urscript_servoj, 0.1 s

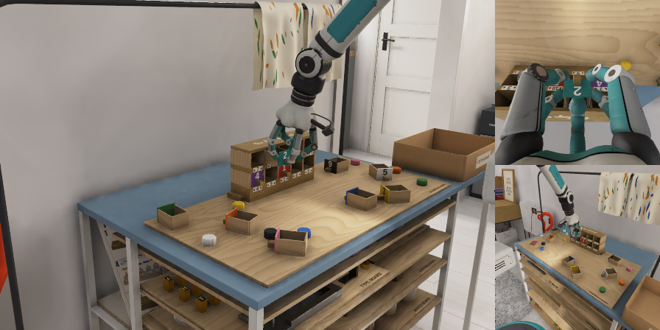R joints 4 34 104 -6 25 -24, 665 -54 138, 30 -7 -95, 87 43 24, 41, tips 0 -35 146, 33 -10 146, 19 24 148, 13 -17 93, -29 -11 148. Torso joints 655. Base. Camera 83 1043 487, 51 -80 -30, -84 -54 1
servoj([0.0708, 0.5964, 1.8103, -0.1111, 0.4299, -0.4146])
rq_move(188)
set_thumb([0.000, -0.035, 0.146])
set_index([0.033, -0.010, 0.146])
set_middle([0.019, 0.024, 0.148])
set_ring([0.013, -0.017, 0.093])
set_little([-0.029, -0.011, 0.148])
set_torso([0.655])
set_base([0.000, 0.000, 0.0000])

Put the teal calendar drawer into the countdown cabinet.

servoj([0.0654, 0.6157, 1.7870, -0.1520, 0.4070, -0.3564])
rq_move(212)
set_middle([0.007, 0.014, 0.141])
set_little([-0.015, -0.002, 0.141])
set_base([0.000, 0.000, 0.0001])
